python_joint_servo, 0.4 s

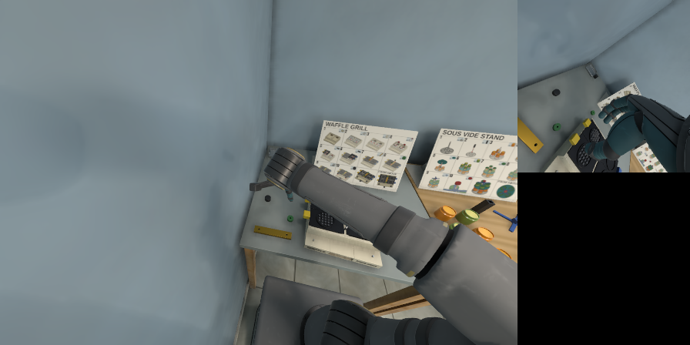R joints -69 -20 -21 120 -46 67 58, 357 149 288, 0 -22 -98, 100 0 0, 44, tips 12 11 104, 20 67 105, 5 68 105. Torso joints 580. Base. Camera 18 176 695, 69 15 -71, 21 -98 0
arm.servo_j([-1.204, -0.355, -0.371, 2.088, -0.800, 1.172, 1.009])
arm.gripper.move(0.044)
arm.move_thumb(0.012, 0.011, 0.104)
arm.move_index(0.020, 0.067, 0.105)
arm.move_middle(0.005, 0.068, 0.105)
torso.move(0.580)
base.move(0.000, 0.000, 0.000)

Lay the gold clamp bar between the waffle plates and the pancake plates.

arm.servo_j([-1.187, -0.095, -0.317, 2.253, -0.876, 0.874, 1.346])
arm.move_thumb(0.013, 0.011, 0.104)
